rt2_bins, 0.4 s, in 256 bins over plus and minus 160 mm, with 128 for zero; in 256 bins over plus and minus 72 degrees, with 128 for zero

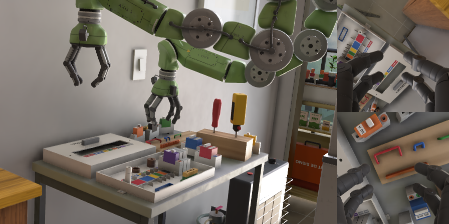R 554 -23 951, 9 -3 -100, -31 -95 0, 64, tips 19 -40 146, 18 40 146, -18 40 147, -18 -40 146. L 495 403 1128, 0 0 -100, 83 56 -1, 29, tips 18 23 146, 18 -22 146, -18 -22 146, -18 22 146. Base. Camera -369 1241 1313, 57 -80 -21, -80 -59 8

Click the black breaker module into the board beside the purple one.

0 176 77 124 127 125 164 124 128 128 128 128 128 128 128 128 128 128 128 128 128 128 128 128 128 128 196 128 128 128 128 128 128 128 128 128 128 128 128 128 128 128
